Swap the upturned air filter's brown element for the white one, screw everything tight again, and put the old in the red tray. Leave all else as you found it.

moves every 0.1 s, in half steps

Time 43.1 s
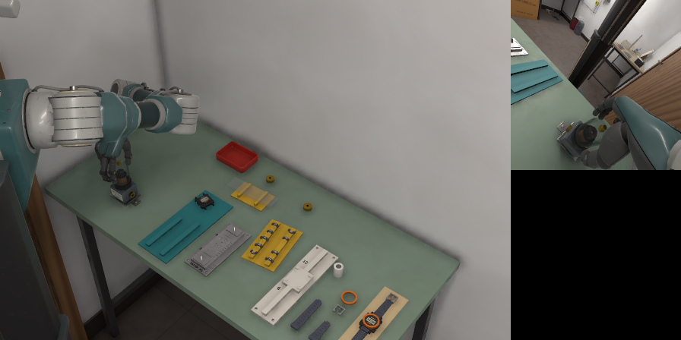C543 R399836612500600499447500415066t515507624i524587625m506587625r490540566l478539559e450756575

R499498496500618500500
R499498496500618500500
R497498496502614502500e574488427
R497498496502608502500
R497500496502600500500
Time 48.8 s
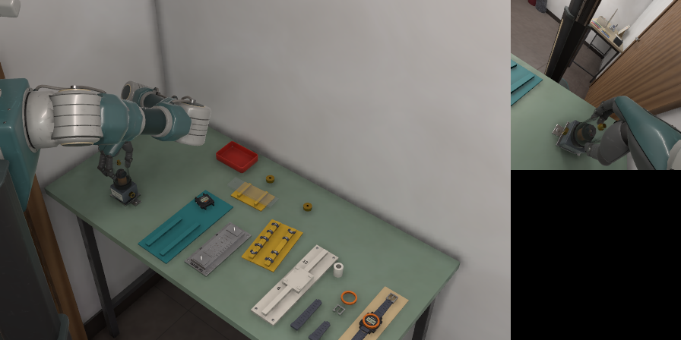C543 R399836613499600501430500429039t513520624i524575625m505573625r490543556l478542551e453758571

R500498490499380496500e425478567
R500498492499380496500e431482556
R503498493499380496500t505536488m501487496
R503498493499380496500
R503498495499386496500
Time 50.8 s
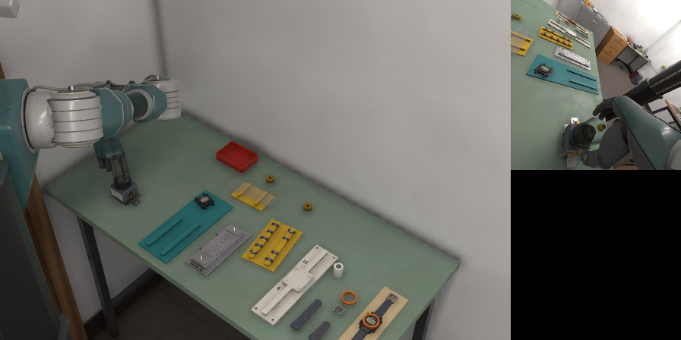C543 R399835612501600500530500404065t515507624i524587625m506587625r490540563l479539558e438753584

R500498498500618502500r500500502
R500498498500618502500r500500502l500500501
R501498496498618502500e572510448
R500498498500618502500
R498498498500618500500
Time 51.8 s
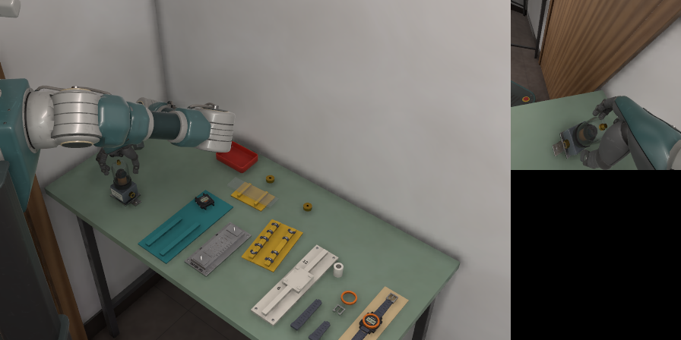C543 R400835612500600499400500504066t515506624i524587625m506587625r490540566l478539560e471753556

R493500495500584502500e525510447
R493498495500580502500e510540433
R495500493500580502500e490572414
R495498495502584500500e473586409
R497500496500590498500
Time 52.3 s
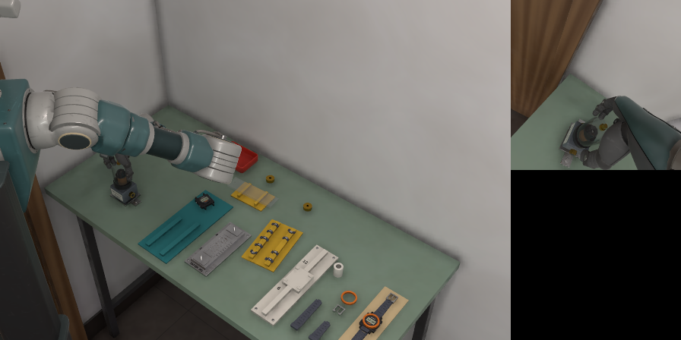C543 R399835612499600499433500574066t515506624i524587625m506587625r490540566l478539560e471764539

R498500500500602498500
R500500500500614500500t500505500i500496500m500497500
R500500498500620500500t500506500i500495500m500495500
R499500496500622498500i500495500
R497500496500622498500t500505500i500498500m500498500
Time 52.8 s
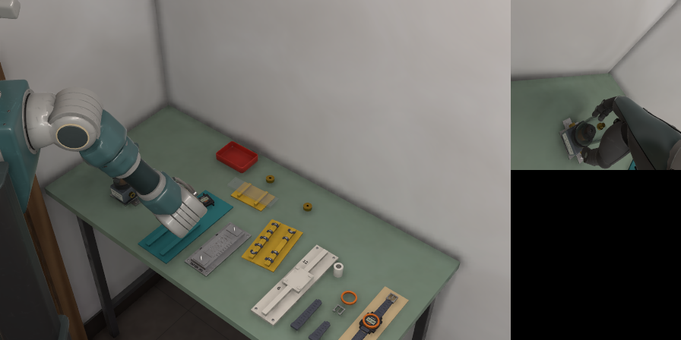C543 R399835612499600500522500598056t516511624i524582625m506583625r490540566l478539560e447788523

R497502496498620498500t500514499i499493499m500494499r500500498l501501498
R495502497498620498500t500503500i500498500m500498500r500500501l501500500e350538524
R495500497498614498500t499496501i500501501r500500501
R494498499498594498500t501493501i501503501l500500501
R493500497498568498500
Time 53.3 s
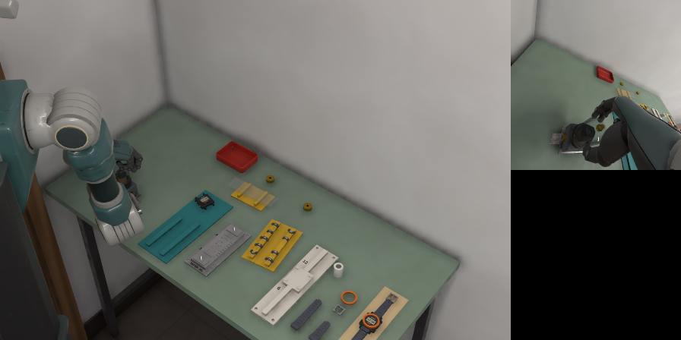C543 R399835612499600501590500543051t514514624i524580626m506581625r490540566l479539559e413796528

R493498497498538498500t501499500
hold
R497498496t500501500
hold
R498500498
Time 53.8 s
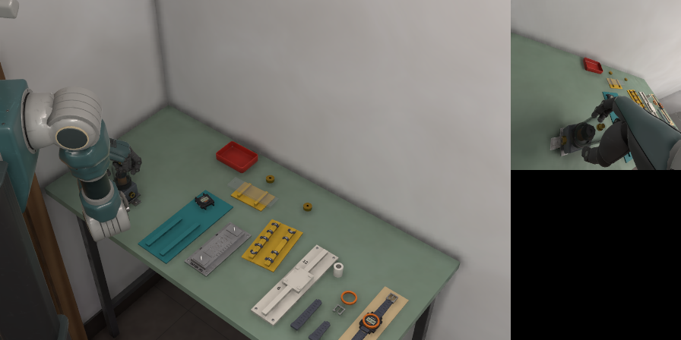C543 R399835611500600500598500521053t515512625i524581626m506581625r490540566l479539560e407796530

hold
hold
R498498500
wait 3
Rt500503500i500497500m500497501
Rt500509500i500491500m500492501
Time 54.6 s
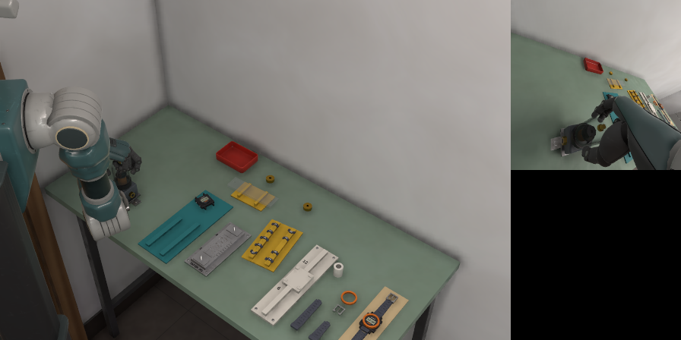C543 R399835612500600500598500521053t515512625i524581626m506581625r490540566l479539560e407796531

Rt500512499i500489499m500489500
Rt500505499i499497499m500497499
Rt501515497i499493498m500496498r500500498l500500498
Rt502526493i498488497m500491496r500500497
R498498498500494500500t503531492i498485497m500488496r500500497l501500497
R499498496500476500500t503531491i498483496m500486496r500500497
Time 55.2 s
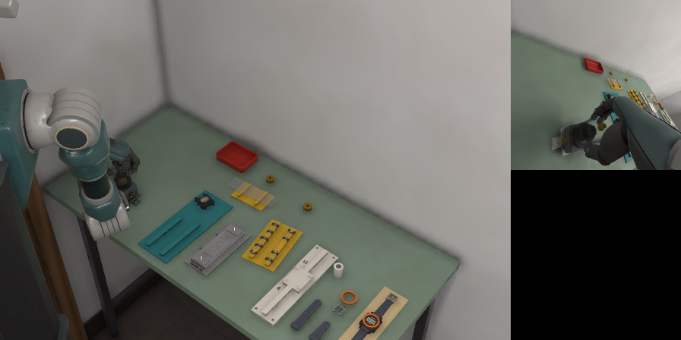C543 R398836612500600500597500523040t515520624i524575625m506573625r490540563l479539557e407796530

R499498496502450500500i498482496r500500497l501501497e561500478
R500498498502418500500r500500497
R500498498502394500500t501527493i498484497m500488497r500500497l500500498
R500496498500382500500t502529492i498483497m500487496r500501497l500500498e641472471
R500496498502380500500t502531490i498482496m500486495l500500498
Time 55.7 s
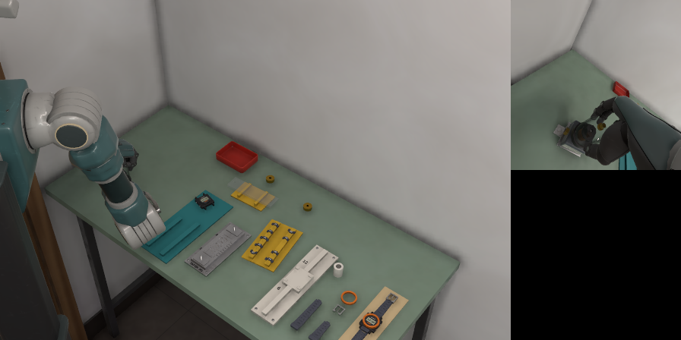C543 R399835612500600500560500580039t516520624i524575626m506573625r490540559l479540554e431794523

R498496498502380500500t501531491r500501498l500501498e651436504
R495496497502380500500
R495496497500380500500
R495496495500384502500t502530491r499501499l500501499
R495496495500392502500
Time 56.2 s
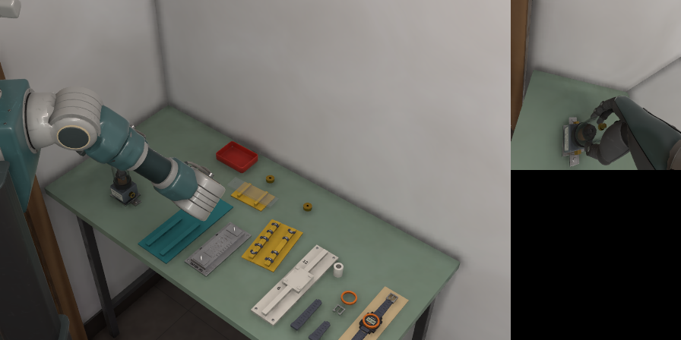C543 R399836612501600500462501593039t514520624i525575626m506574625r490541557l478541552e464775530

R495496495500402502500
R497496494500410502500t505530491r500502499e539416580
R497496494498416502500
R497496496498420500500
R497496496500416500500
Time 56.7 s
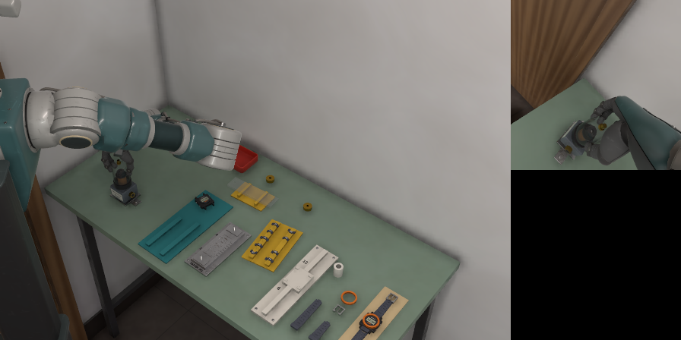C543 R399835613501600500408501540039t513520624i524575626m506574625r490543556l478542551e472758548

R497496494500406502500
R495496495500396502500
R495496495498388500500
R495496495500382500500t506530491
R495496495500380498500
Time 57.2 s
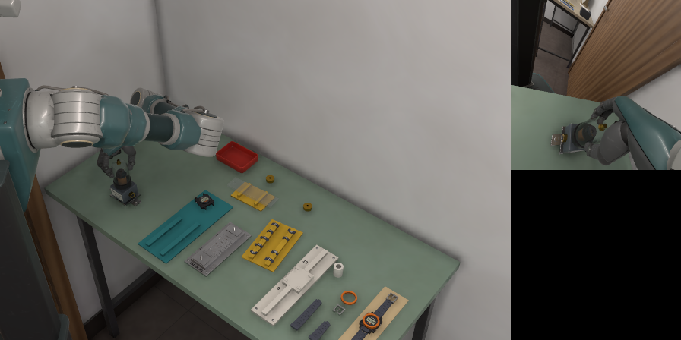C543 R399835613500600501411500455039t514520624i524575626m506574625r490543556l478542551e460760563

R495496495500380498500
R497496494498380498500e421482578
R497496494498380498500
R499496494500380498500
R499496494500380498500e443482543
